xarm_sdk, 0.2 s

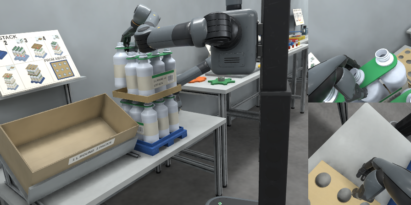R 520 -503 70, 66 -26 -71, -66 26 -71, 32, tips 17 23 124, 26 71 125, 6 71 125, -13 40 67. L 617 -188 525, 6 0 -100, -93 37 -5, 38, tips 17 -19 123, 26 -76 125, 6 -72 124, -15 -74 121. Base. Camera -71 1255 669, 36 -89 -28, -93 -35 -9
right.set_servo_cartesian([519.6, -503.2, 70.1, -135.0, -0.2, -111.4])
right.set_gripper_position(282)
right.move_thumb(17.1, 22.6, 124.0)
right.move_index(25.7, 70.7, 124.7)
right.move_middle(5.6, 71.1, 124.7)
right.move_ring(-13.1, 40.4, 66.5)
left.set_servo_cartesian([616.9, -188.3, 524.8, -176.9, 1.2, -111.5])
left.set_gripper_position(340)
left.move_thumb(17.0, -18.6, 122.8)
left.move_index(26.1, -75.5, 124.5)
left.move_middle(5.6, -71.5, 123.8)
left.move_ring(-15.0, -74.1, 120.6)
base.move(0.0, 0.0, 0.0)

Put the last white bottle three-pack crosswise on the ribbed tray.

right.set_servo_cartesian([519.2, -503.1, 70.9, -135.0, -0.2, -111.4])
right.set_gripper_position(278)
right.move_thumb(17.2, 22.6, 124.0)
right.move_index(25.4, 70.8, 124.7)
right.move_middle(5.6, 71.4, 124.7)
right.move_ring(-13.3, 40.6, 66.0)
left.set_servo_cartesian([613.0, -188.1, 511.6, -177.0, 0.9, -111.5])
left.set_gripper_position(212)
left.move_thumb(18.2, -30.9, 120.9)
left.move_index(25.2, -65.8, 123.3)
left.move_middle(5.6, -70.1, 123.0)
left.move_ring(-15.2, -72.6, 121.0)
